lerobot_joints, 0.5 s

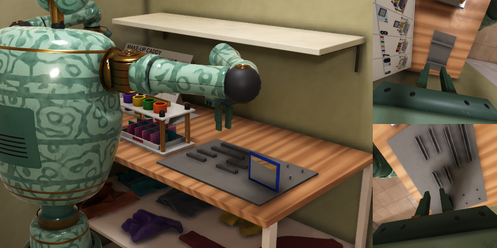R joints 102 93 -93 131 126 -110 13, 327 -399 157, 0 1 -100, 86 -50 -1, 24. L joints 101 38 -81 69 133 -126 -33, 589 288 227, -1 0 -100, -95 32 1, 27. Torso joints 316. Base. Camera -1055 -1008 685, 83 44 -33, 47 -88 -1
{"right_j1.pos": 101.6, "right_j2.pos": 93.2, "right_j3.pos": -93.4, "right_j4.pos": 131.0, "right_j5.pos": 125.8, "right_j6.pos": -109.6, "right_j7.pos": 13.4, "right_grip.pos": 22, "left_j1.pos": 101.0, "left_j2.pos": 37.8, "left_j3.pos": -81.5, "left_j4.pos": 69.1, "left_j5.pos": 133.4, "left_j6.pos": -126.0, "left_j7.pos": -33.0, "left_grip.pos": 24, "t1.pos": 315.7, "forward.pos": 0.0, "left.pos": 0.0, "turn_left.pos": 0.0}

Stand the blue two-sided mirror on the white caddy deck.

{"right_j1.pos": 103.6, "right_j2.pos": 107.9, "right_j3.pos": -98.0, "right_j4.pos": 119.8, "right_j5.pos": 121.9, "right_j6.pos": -107.9, "right_j7.pos": -16.8, "right_grip.pos": 22, "left_j1.pos": 101.0, "left_j2.pos": 37.8, "left_j3.pos": -81.5, "left_j4.pos": 69.0, "left_j5.pos": 133.3, "left_j6.pos": -126.0, "left_j7.pos": -33.0, "left_grip.pos": 24, "t1.pos": 315.7, "forward.pos": -0.1, "left.pos": -0.1, "turn_left.pos": 0.0}
